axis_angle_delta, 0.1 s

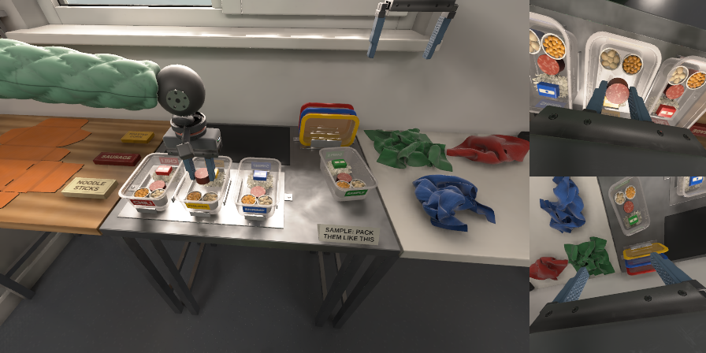R 709 -243 1139, 0 0 -100, 0 100 0, 110. L 539 195 898, 1 0 -100, 0 100 0, 37. Head 5 42. Camera 143 8 1268, 73 6 -68, 8 -100 0

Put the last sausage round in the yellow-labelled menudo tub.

right position: 0.2 0.0 -0.1
left position: 0.0 -0.1 -0.7; rotation: 0.48 0.88 0.00 0.3; gripper: 3.5
